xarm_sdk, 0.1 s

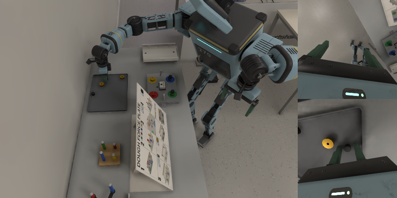R 638 -391 17, -1 1 -100, -57 -82 0, 37. L 435 349 288, 0 0 -100, 0 -100 0, 110. Base. Camera 1069 535 1006, -41 -48 -77, -76 66 -1
right.set_servo_cartesian([637.6, -391.1, 16.6, -179.8, 0.5, -34.4])
right.set_gripper_position(289)
left.set_servo_cartesian([435.2, 348.5, 287.6, 180.0, 0.0, 0.0])
left.set_gripper_position(850)
base.move(0.0, 0.0, 0.0)

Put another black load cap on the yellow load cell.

right.set_servo_cartesian([637.7, -391.2, 16.5, -179.8, 0.5, -34.4])
right.set_gripper_position(3)
left.set_servo_cartesian([435.1, 348.7, 287.7, 180.0, 0.0, 0.0])
